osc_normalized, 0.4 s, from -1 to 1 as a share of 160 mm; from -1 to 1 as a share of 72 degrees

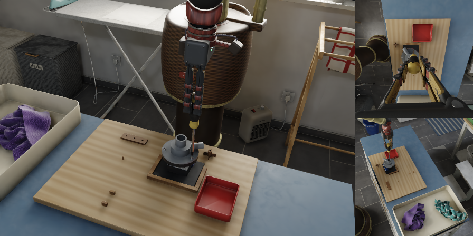R 622 206 292, 1 0 -100, 99 14 1, 31. Camera 1292 459 759, -74 -33 -59, -44 90 4

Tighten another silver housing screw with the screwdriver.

[0.019, 0.017, 0.000, -0.002, 0.001, 0.718, 1.00]
